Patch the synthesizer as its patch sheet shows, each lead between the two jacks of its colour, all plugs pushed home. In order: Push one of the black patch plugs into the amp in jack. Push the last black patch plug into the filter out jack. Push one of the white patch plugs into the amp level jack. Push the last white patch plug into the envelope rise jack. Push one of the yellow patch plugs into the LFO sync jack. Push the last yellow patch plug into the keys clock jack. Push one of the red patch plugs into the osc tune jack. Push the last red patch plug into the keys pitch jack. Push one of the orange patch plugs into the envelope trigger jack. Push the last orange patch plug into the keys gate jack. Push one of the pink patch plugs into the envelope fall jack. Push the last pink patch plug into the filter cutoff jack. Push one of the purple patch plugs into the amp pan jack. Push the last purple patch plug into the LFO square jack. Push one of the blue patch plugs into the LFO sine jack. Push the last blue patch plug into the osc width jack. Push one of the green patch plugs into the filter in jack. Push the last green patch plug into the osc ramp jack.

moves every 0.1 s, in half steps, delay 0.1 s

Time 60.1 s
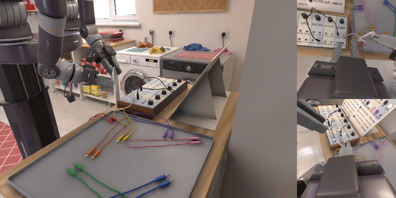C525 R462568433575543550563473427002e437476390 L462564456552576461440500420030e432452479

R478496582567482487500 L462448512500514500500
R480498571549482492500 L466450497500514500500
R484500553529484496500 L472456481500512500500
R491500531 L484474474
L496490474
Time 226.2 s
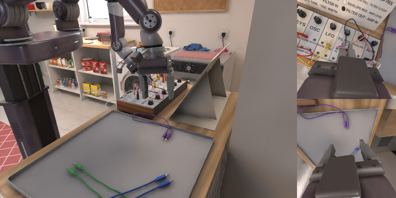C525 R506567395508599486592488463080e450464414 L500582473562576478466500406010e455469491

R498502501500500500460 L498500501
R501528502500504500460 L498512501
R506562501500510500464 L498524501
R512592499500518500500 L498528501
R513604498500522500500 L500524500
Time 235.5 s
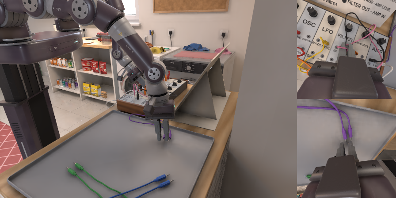C525 R510602387510599487598488482015e455498408 L500592473562576478466500406010e457479490

R499508498
L500498497
R498498501500500500500
hold
R498498501500500500485
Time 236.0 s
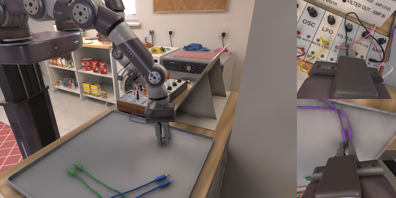C525 R510605387510599487598488482015e455501408 L500592473561576478466500406010e457478490

hold
hold
hold
hold
hold
R489460505 L500498497499500498510
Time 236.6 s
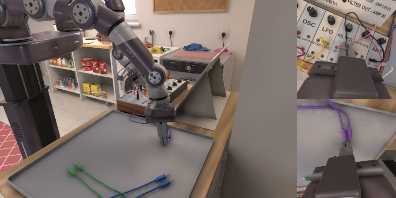C525 R510605387510599487598488482002e455501408 L500592473561576478466500406010e457478490

R480424510502502496500 L500498497499500498507
R473402514506512478500
R466408517509522461500 L497500502498500501500
R468432513506520464500
R477464509503512476500
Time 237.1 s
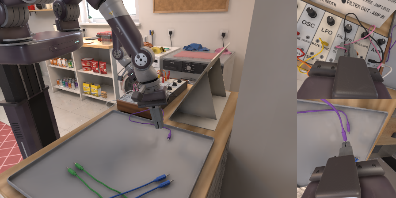C525 R506588389524596489593474474002e451477408 L500591473561576478466500406017e457478490

R489482505500508483500
R490486507500508483500 L500500500
R485486510499508481500
R483486510499506481500
R484484509498506484500
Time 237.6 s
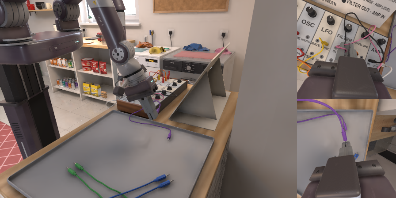C525 R502582391541590487584457466002e446469408 L500592473561576478466499406016e457478490

R486484508499508481500
R475480513498512462500
R457472519497512441500 L498498501500500500484
R434468528509504434500
R418470539527492439500
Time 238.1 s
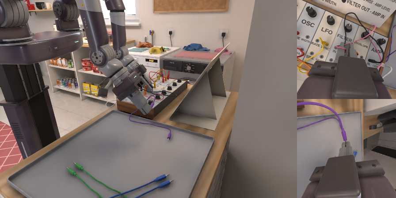C525 R496577393564575481565435461002e443467409 L500592473561576478466499406015e457478490

R417476542551484451500
R423482540568482464500
R432488536576484475500
R437490533578486481500 L497500500
R441492530578484488500 L497506500
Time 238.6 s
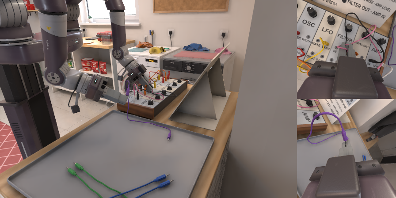C525 R477572402588546512542437435002e432477389 L500592473561576478467500406010e457479490

R439494529577482491500 L497514500
R439496529577480494500
R439500529574480496500 L497512500
R446502524555486498500 L497504500
R455502520533494498500e423532548 L497494500e502502499
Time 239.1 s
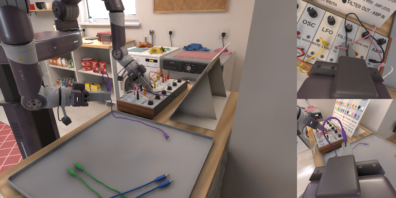C525 R462570410586519547550487414002e418492371 L500592473562575478467500406010e457479490

R473500514516498498500 L497492500
R480496514
hold
hold
hold
